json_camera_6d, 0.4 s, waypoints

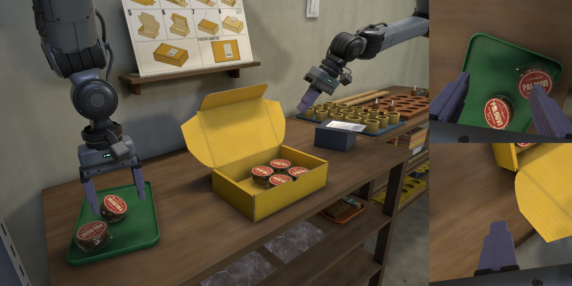R 281 -113 851, -49 79 37, -81 -25 -52, 0. L -194 114 540, 8 93 36, -89 23 -39, 78. Base. Camera 390, -7 -93 -36
{"right": {"position": [0.281, -0.113, 0.851], "rotation": [0.321, 0.555, -0.767, -0.813, -0.254, -0.524], "gripper": 0.000}, "left": {"position": [-0.194, 0.114, 0.540], "rotation": [0.447, 0.296, -0.844, -0.891, 0.227, -0.393], "gripper": 0.078}, "base": [0.000, 0.000, 0.000]}

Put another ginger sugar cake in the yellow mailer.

{"right": {"position": [0.281, -0.114, 0.852], "rotation": [0.321, 0.555, -0.767, -0.813, -0.254, -0.524], "gripper": 0.000}, "left": {"position": [-0.252, 0.155, 0.539], "rotation": [0.541, 0.272, -0.796, -0.838, 0.250, -0.485], "gripper": 0.078}, "base": [0.000, 0.000, 0.000]}
